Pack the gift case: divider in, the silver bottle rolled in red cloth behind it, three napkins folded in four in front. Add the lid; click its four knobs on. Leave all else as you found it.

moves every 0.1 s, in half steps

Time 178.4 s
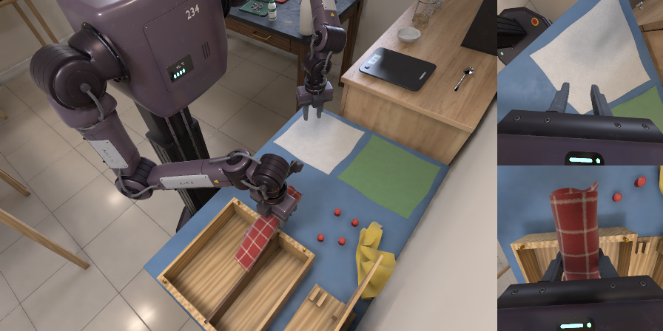C553 R497688342500600501575500434049e412654361 L537696443499600500599501515036e536584505

R482496429
R484496429
R484496429
R484498429
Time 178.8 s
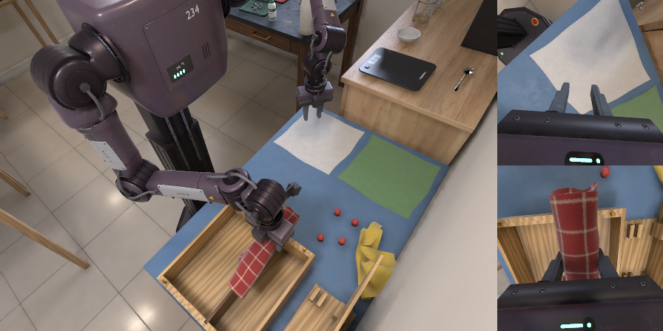C553 R495688328500600501575500434049e413654359 L537696443499600500599501515036e536584505

R486500432
R488504438
R493512445
R495522457
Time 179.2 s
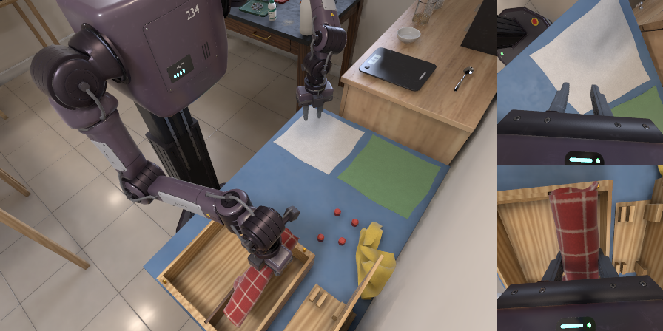C553 R492690312500600501575501434049e417654357 L537696443499600500599501515036e536584505

R497528471
R500528483
R500522494
R497514499
